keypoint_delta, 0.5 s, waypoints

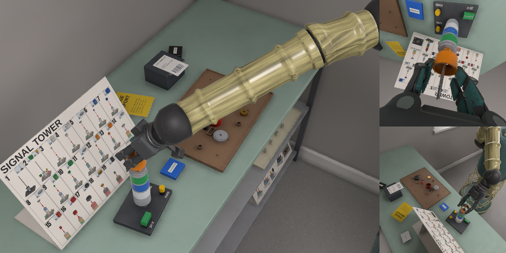R -149 859 700, -50 80 32, -54 0 -84, 49. Base. Camera 1122, 0 74 68, 100 0 0

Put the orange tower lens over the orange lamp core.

R500519502495501491506501508 B500500500
